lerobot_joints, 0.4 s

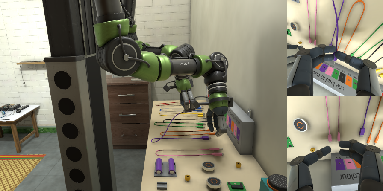R joints -38 -1 87 -32 -101 -65, 387 -42 876, 0 9 -100, -20 98 8, 17, tips 0 -18 130, 12 16 130, -12 16 130. L joints -34 -24 112 -17 -102 -37, 290 97 901, 19 -28 -94, -28 90 -32, 0, tips 0 9 126, 12 -6 130, -12 -8 130. Torso joints 801. Base. Camera 297 -780 1225, -20 94 -27, 98 20 -5
{"right_j1.pos": -37.9, "right_j2.pos": -0.9, "right_j3.pos": 86.7, "right_j4.pos": -32.1, "right_j5.pos": -100.5, "right_j6.pos": -65.1, "right_grip.pos": 13, "right_thumb_x.pos": 0.0, "right_thumb_y.pos": -17.6, "right_thumb_z.pos": 129.7, "right_index_x.pos": 11.5, "right_index_y.pos": 16.4, "right_index_z.pos": 130.3, "right_middle_x.pos": -11.5, "right_middle_y.pos": 16.5, "right_middle_z.pos": 130.3, "left_j1.pos": -34.3, "left_j2.pos": -23.7, "left_j3.pos": 111.6, "left_j4.pos": -17.0, "left_j5.pos": -101.5, "left_j6.pos": -37.0, "left_grip.pos": 0, "left_thumb_x.pos": 0.0, "left_thumb_y.pos": 8.7, "left_thumb_z.pos": 125.5, "left_index_x.pos": 11.5, "left_index_y.pos": -6.5, "left_index_z.pos": 129.8, "left_middle_x.pos": -11.5, "left_middle_y.pos": -8.3, "left_middle_z.pos": 129.9, "t1.pos": 801.4, "forward.pos": 0.0, "left.pos": 0.0, "turn_left.pos": 0.0}

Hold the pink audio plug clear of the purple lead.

{"right_j1.pos": -41.5, "right_j2.pos": 4.7, "right_j3.pos": 76.4, "right_j4.pos": -32.6, "right_j5.pos": -102.4, "right_j6.pos": -57.9, "right_grip.pos": 14, "right_thumb_x.pos": 0.0, "right_thumb_y.pos": -17.8, "right_thumb_z.pos": 129.8, "right_index_x.pos": 11.5, "right_index_y.pos": 16.7, "right_index_z.pos": 130.4, "right_middle_x.pos": -11.5, "right_middle_y.pos": 16.7, "right_middle_z.pos": 130.4, "left_j1.pos": -33.9, "left_j2.pos": -24.8, "left_j3.pos": 111.5, "left_j4.pos": -17.1, "left_j5.pos": -102.8, "left_j6.pos": -33.1, "left_grip.pos": 0, "left_thumb_x.pos": 0.0, "left_thumb_y.pos": -8.5, "left_thumb_z.pos": 112.3, "left_index_x.pos": 11.5, "left_index_y.pos": 8.7, "left_index_z.pos": 118.8, "left_middle_x.pos": -11.5, "left_middle_y.pos": 8.7, "left_middle_z.pos": 118.4, "t1.pos": 801.5, "forward.pos": -0.1, "left.pos": 0.1, "turn_left.pos": 0.0}
